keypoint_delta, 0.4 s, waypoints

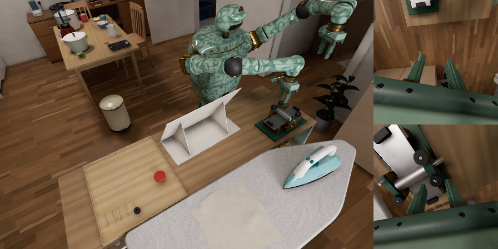R 478 751 892, 0 100 0, -25 0 97, 38. L 659 555 991, -1 100 0, -20 0 98, 42. Base. Camera 889, -5 72 69, 100 6 0

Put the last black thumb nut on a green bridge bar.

R459422480510500472489500528 L500500500
